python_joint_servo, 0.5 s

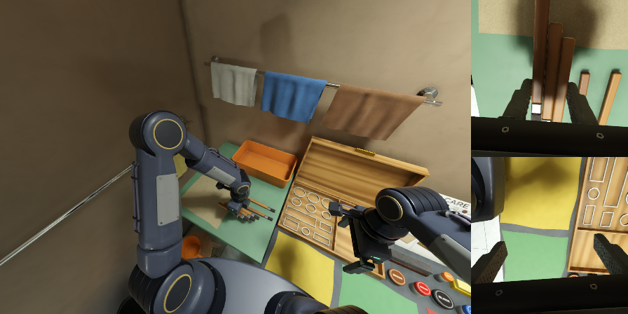R joints -21 -15 -9 127 -23 73 -66, 260 -242 252, 0 1 -100, 100 -7 0, 110. L joints -12 39 8 119 -43 37 -49, 375 92 58, 0 0 -100, 96 -26 0, 43. Torso joints 579. Base. Head 15 45. Camera 50 20 736, 68 18 -71, 26 -97 0
right.servo_j([-0.365, -0.264, -0.166, 2.225, -0.399, 1.274, -1.159])
right.gripper.move(0.110)
left.servo_j([-0.205, 0.687, 0.146, 2.071, -0.747, 0.648, -0.853])
left.gripper.move(0.043)
torso.move(0.579)
base.move(0.000, 0.000, 0.000)
head.move(0.260, 0.787)

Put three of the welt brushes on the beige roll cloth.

right.servo_j([-0.365, -0.264, -0.165, 2.225, -0.400, 1.274, -1.158])
left.servo_j([0.067, 0.605, 0.142, 2.018, -0.728, 0.680, -1.175])
left.gripper.move(0.039)
head.move(0.263, 0.786)
